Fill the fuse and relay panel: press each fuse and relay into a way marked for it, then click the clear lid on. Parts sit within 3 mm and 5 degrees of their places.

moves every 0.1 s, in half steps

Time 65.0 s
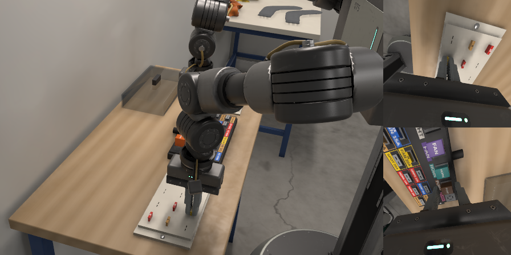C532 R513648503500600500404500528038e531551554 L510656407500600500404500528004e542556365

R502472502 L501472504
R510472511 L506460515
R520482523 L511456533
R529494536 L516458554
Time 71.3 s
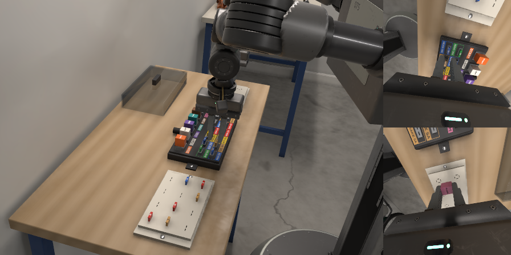C532 R536641536500600500404500528025e544545591 L524644459500600500404500528016e529548407

R435498429e463500428 L476502404
R435500429e465504426 L476506404
R435502429e469502426 L474514407
R440506434 L478524414
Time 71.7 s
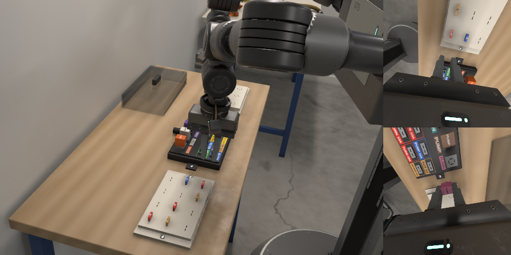C532 R523642521501600500404500528025e537545576 L519646440500600500404500528016e533549389

R452510446 L482528430
R464512461 L487526449
R476514475 L489522467
R486512486 L493516481
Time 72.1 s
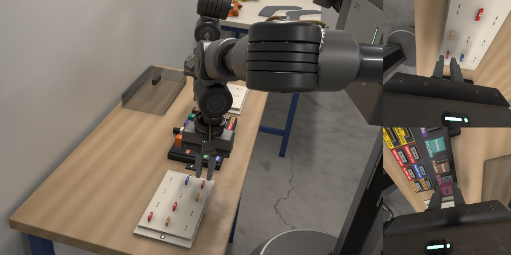C532 R517644513500600500404500528025e533548566 L517650431500600500404500528016e535553380

hold
R498502498
hold
hold
L500500500
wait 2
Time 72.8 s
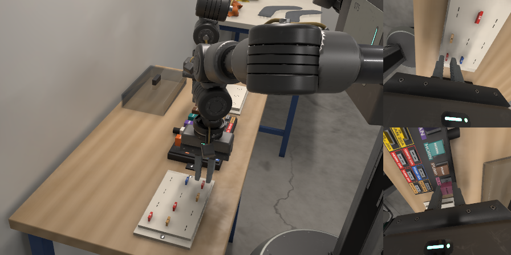C532 R516645513500600500404500528025e533549565 L516651429500600500404500528016e535553379

R502506500
R500510500
R500512500
R500508500
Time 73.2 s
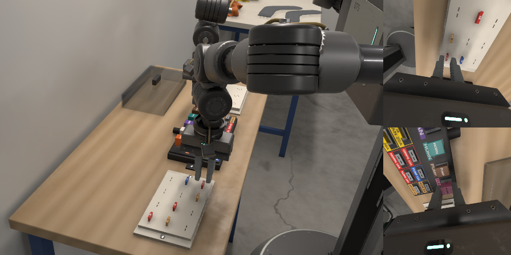C532 R516647513500600500404500528025e533550564 L516652429500600500404500528016e535553379

R504504497
R503504495
R503510495
R502516498
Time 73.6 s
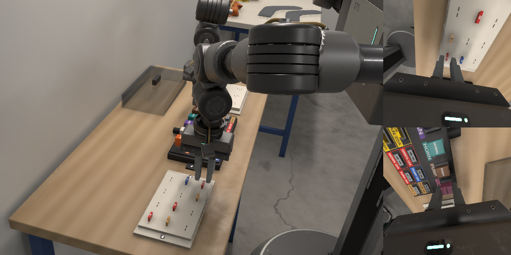C532 R516647513499600501404499528025e532550564 L516651430500600500404500528016e535553379

R500520500
R500524500
R500530500
R500534500
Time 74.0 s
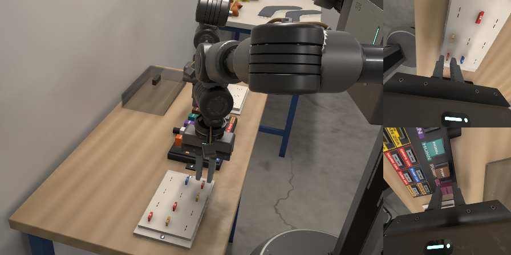C532 R516649513499600501404499528025e532552564 L517651429500600500404500528016e535553379

R500532500
R500528500
hold
hold
R500522500 L496510501
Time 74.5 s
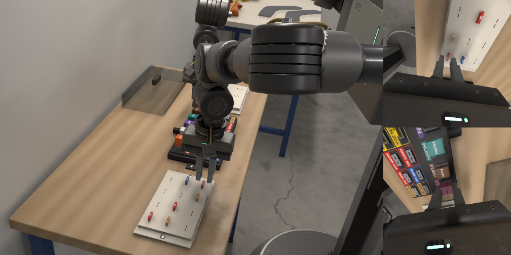C532 R516649513500600500404499528025e532552564 L517651429500600500404500528016e535553379

R500516500 L496520501
R500512500 L498524500e497508505
R500506500 L498518500
R500502500 L498512500
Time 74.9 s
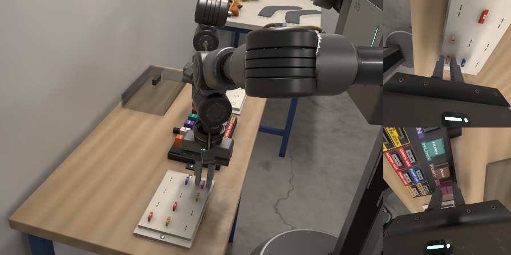C532 R516649513500600500404500528025e532552564 L517655429500600500404500528016e535555380

R500500500 L498508500
hold
hold
R500500500500500500513 L502500500500500500484
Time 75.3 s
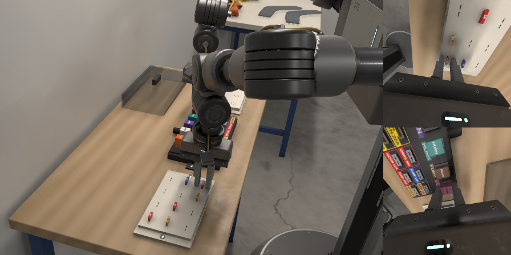C532 R516649513500600500404500528025e532552564 L516656429500600500404500528016e535556380

hold
hold
hold
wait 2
R500496500 L500498500
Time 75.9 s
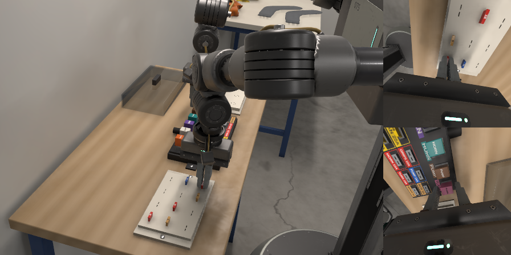C532 R516649513500600500404500528038e532552564 L517656429500600500404500528004e535556380

R500482500 L500486500
R502466502 L500474502
R510454513e511464519 L502462516
R518448530e519454536 L507456533
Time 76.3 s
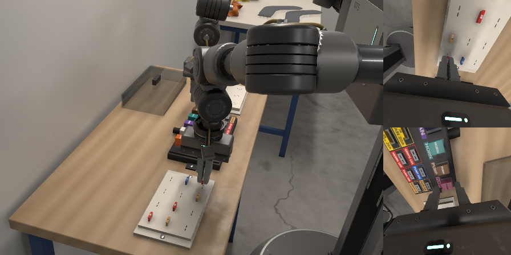C532 R517643513500600500404500528038e533548566 L517652430500600500404500528004e535553380

R527444549 L508458555
R535442564 L510466569
R543444577 L512476585
R549450584 L513486593e481490581
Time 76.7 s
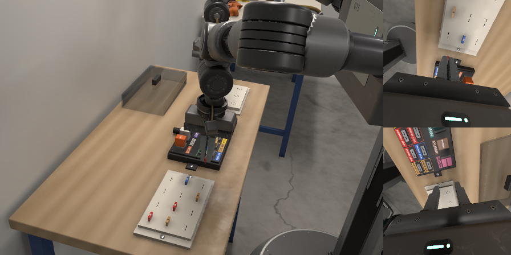C532 R522633523500600500404500528038e540539579 L518645441500600500404500528004e532549391

R551462586 L516494597e483496591
R551474586 L514498599e487500589
R551488586 L514502597e491506588
R549496588 L514502597e495508590
